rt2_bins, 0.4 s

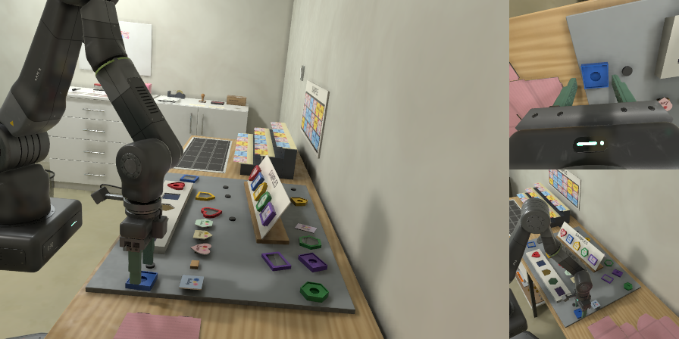R 426 -215 50, 1 1 -100, 8 100 1, 62. Base. Camera 602 -910 487, 4 96 -29, 99 -1 10

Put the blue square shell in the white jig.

0 128 130 128 128 128 128 110 128 128 128
